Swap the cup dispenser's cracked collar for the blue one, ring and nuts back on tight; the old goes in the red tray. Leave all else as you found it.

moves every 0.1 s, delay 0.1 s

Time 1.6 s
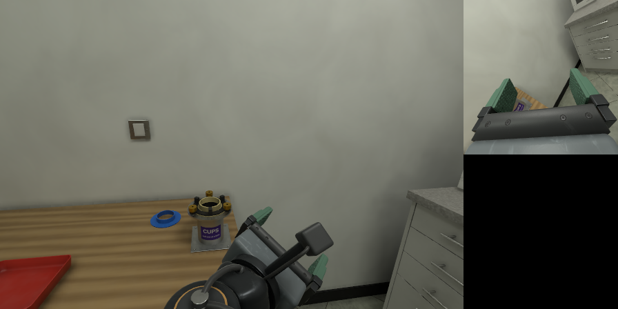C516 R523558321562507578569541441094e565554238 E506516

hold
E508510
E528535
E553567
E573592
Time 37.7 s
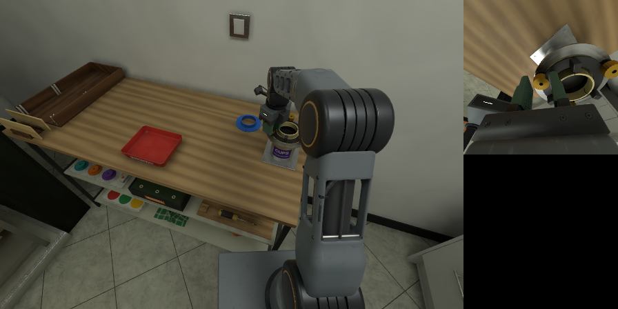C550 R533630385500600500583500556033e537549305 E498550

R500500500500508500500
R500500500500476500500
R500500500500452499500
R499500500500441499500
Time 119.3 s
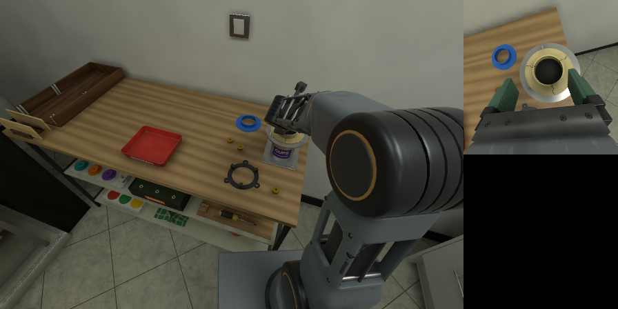C550 R544619383529572564591500458088e537538279 E498550

R512503510
hold
hold
hold
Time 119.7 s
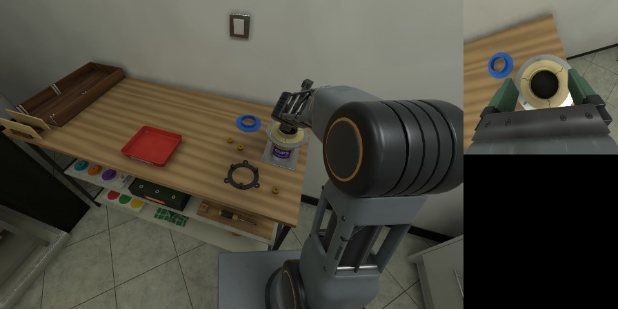C550 R550620389531571563590500456088e538540285 E498550

hold
hold
R499501500
hold
hold
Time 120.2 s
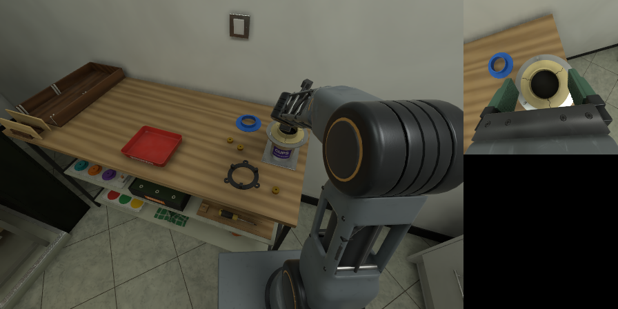C550 R550620389531571563590500456088e538540285 E498550

hold
R502508504
R504517507
R504521507
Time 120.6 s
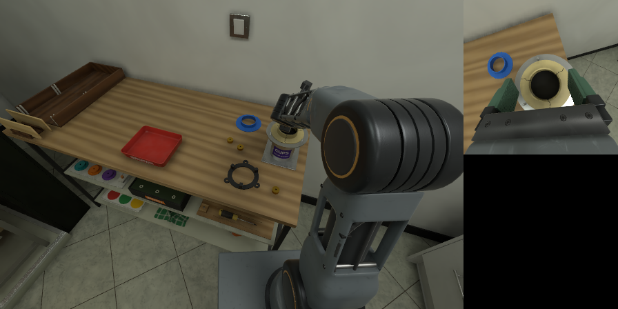C550 R550622390531571563590500456088e538540286 E498550

R503519504
R501515502
R501512501
R500506500
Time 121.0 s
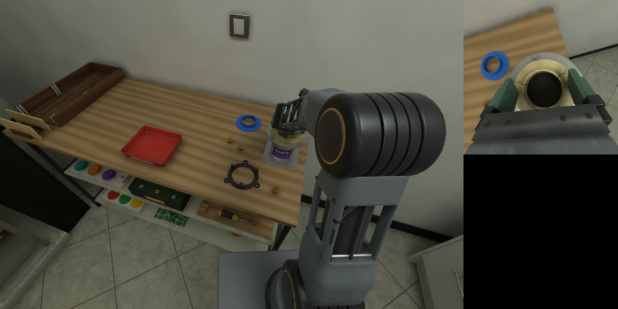C550 R552630392531571563590500456088e538542292 E498550

hold
hold
R500500500500501500472
hold
R500500500500500500500
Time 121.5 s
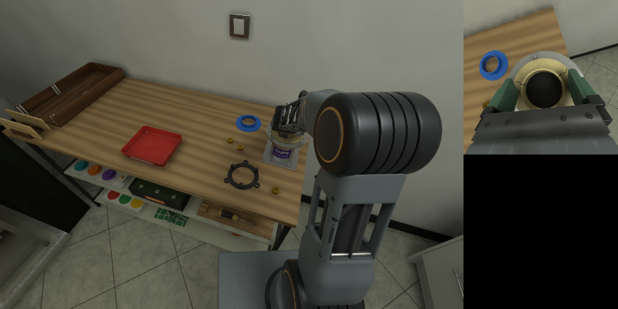C550 R552631391532571563590500456088e538543293 E498550

hold
hold
hold
hold
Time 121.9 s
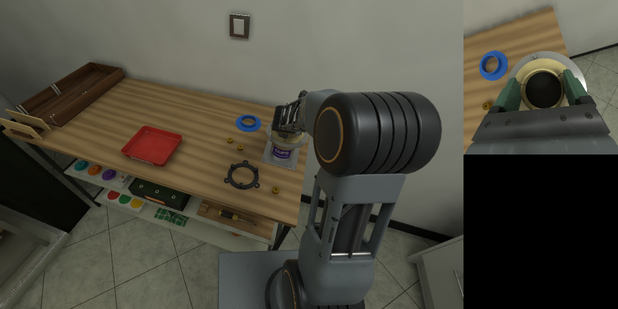C550 R552631391532571563590500456073e538543293 E498550

hold
hold
R500494500
R500485500
R498475500500499500500
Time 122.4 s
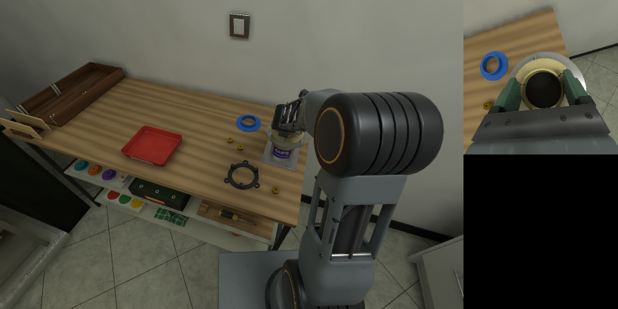C550 R552629391532571563590500456073e538542292 E498550

R492469500500497500500
R474473502500492500500
R456483503500488500500
R447492505500487500500
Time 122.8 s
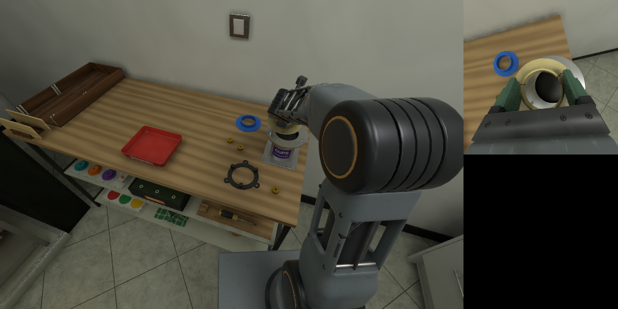C550 R544618392526571566593500463073e537540286 E498550

R446497504500487500500
R446499504500486500500
R445500504500485500500
R445500504500485500500
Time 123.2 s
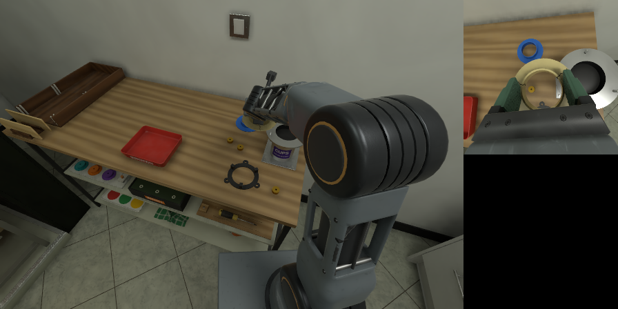C550 R524617393515571569598499479073e533540286 E498550

R445500504500486501500
R445500503500487501500
R446500503501488500500
R446501503501488500500
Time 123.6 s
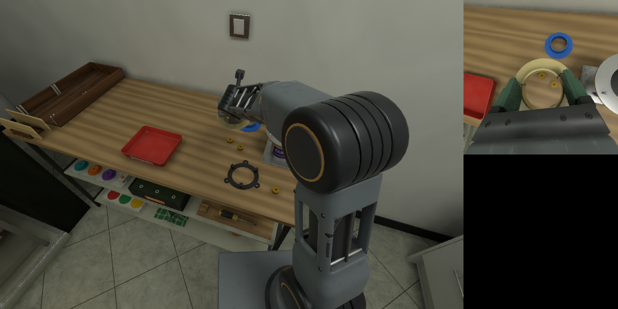C550 R497617395499571570600500502073e528542289 E498550

R446502504500487500500
R446504504500488501500
R447507503500489501500
R447511503500489500500
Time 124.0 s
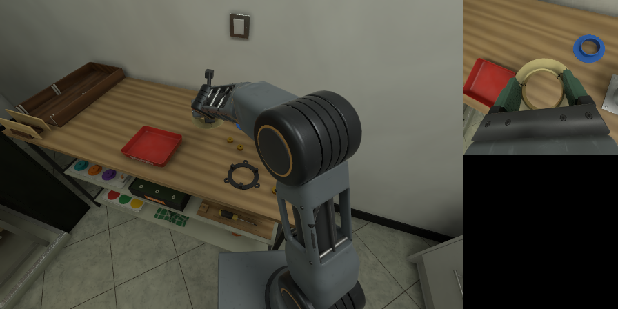C550 R474618396486571569598500520073e521546294 E498550

R448515503500490500500
R450519503500490500500
R452522503500490500500
R453524503500491501500
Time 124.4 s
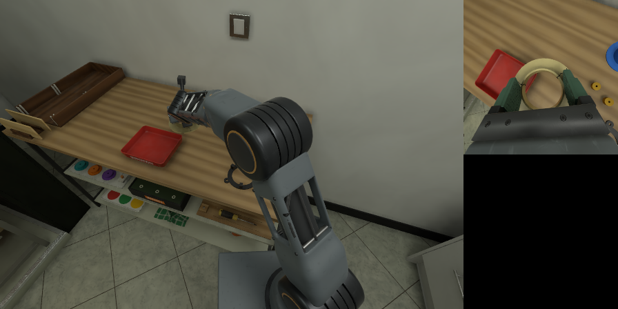C550 R452625398476571566594499534073e511553301 E498550

R453526503501491501500
R454526503501492500500
R454526503500492500500
R454526503500492501500
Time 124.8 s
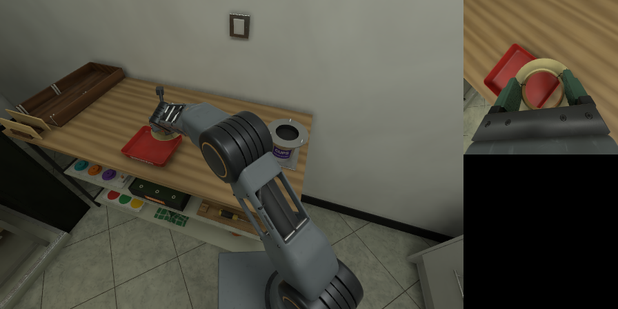C550 R431636398468571563589499546073e500564308 E498550

R455525503500493501500
R461522503500494500500
R469517502501495500500
R483510501
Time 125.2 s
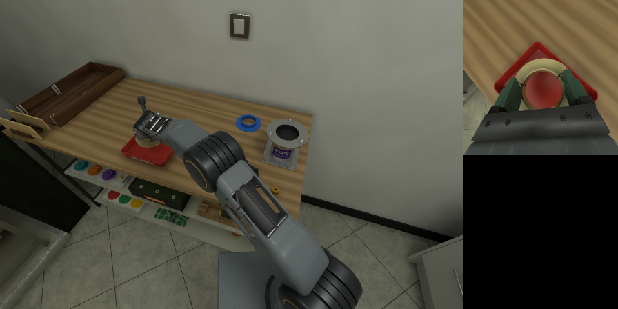C550 R413646399462571559584500555073e490581312 E498550

R495503501500499501500
hold
R502499501500500500500
R501500500
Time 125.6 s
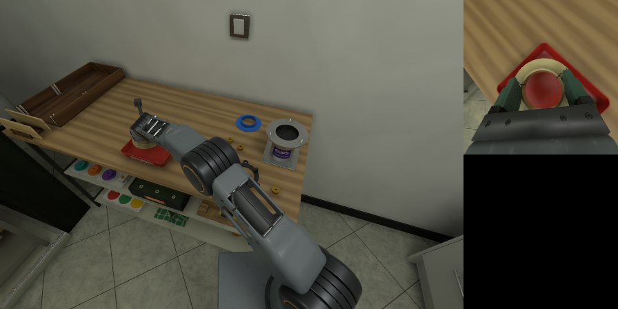C550 R410648399460571558583500556073e488586313 E498550

hold
R501502499
R505509497
R508518495
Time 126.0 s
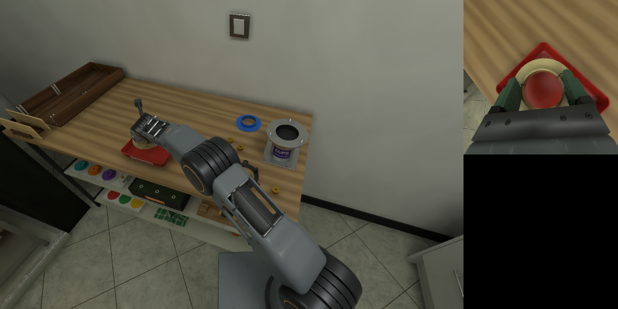C550 R411649399460571559583500556073e488586313 E498550

R507525496
R503526498
R501521500
R500513500
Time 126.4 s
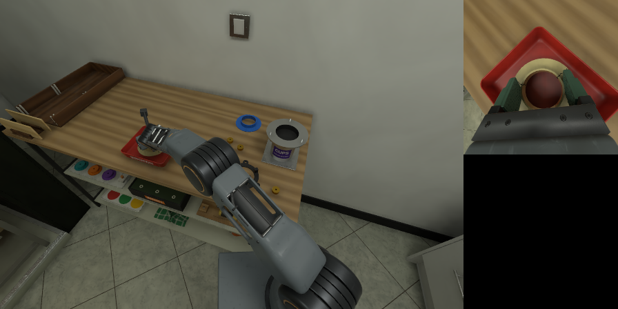C550 R413659398461571559583500556073e488587314 E498550

R500507500
R500504500
R500502500
hold
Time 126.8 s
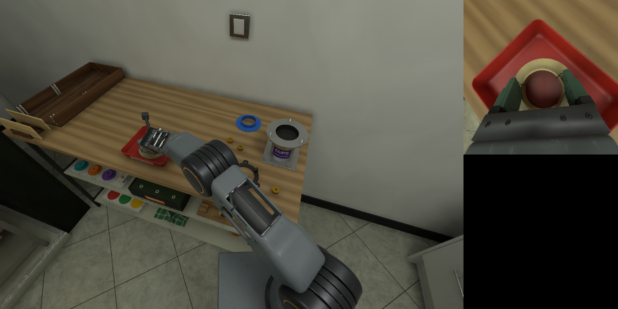C550 R413662398461571559583500556073e487589314 E498550

hold
R500501500
R500502500
R500503500
R500500500
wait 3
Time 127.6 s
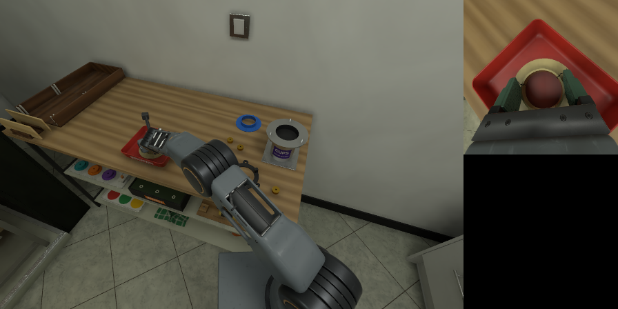C550 R413662398460571559583500556073e487589314 E498550

hold
hold
R500500500500500500515
hold
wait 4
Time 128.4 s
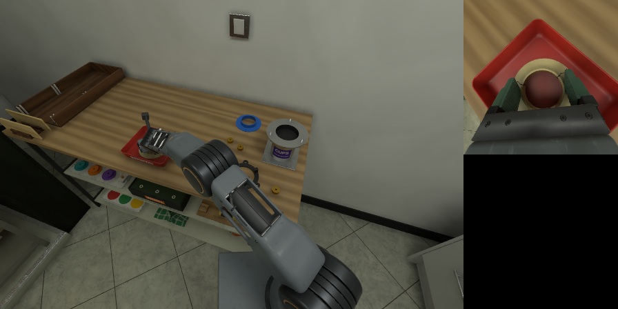C550 R413662398460571559583500556082e487589314 E498550

hold
R500492500
R501483500
R501473500
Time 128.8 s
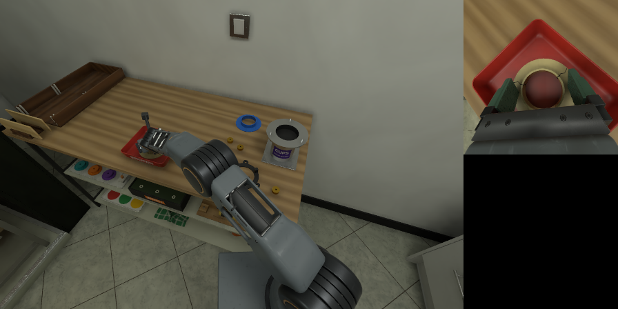C550 R413661398461571559583500556088e487588314 E498550

R502468500
R511467504500502500500
R524469509500506500500
R538478514500509500500
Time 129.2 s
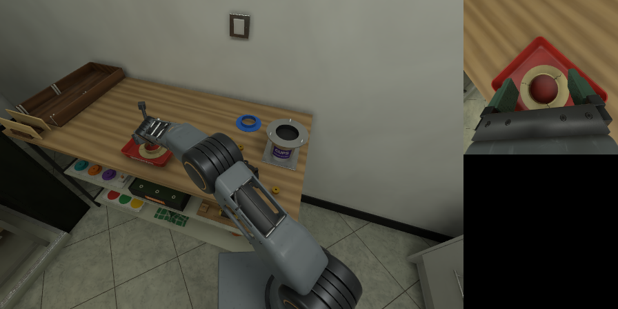C550 R415648398461571559583500555088e490581313 E498550

R548490517499511500500
R553497520499512500500
R553499520500512500500
R552500519500512500500
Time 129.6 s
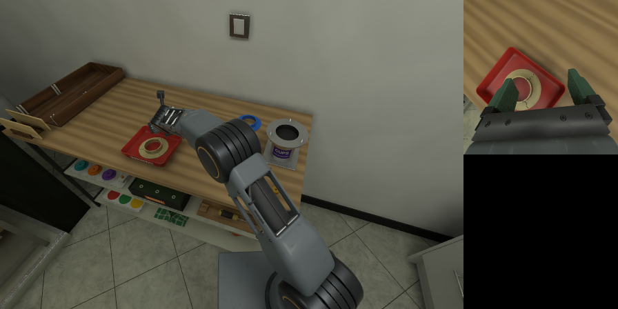C550 R431642404469571563590500544088e498572313 E498550

R553501519500512500500
R553501519500512499500
R553501519500512499500
R553501519500513500500
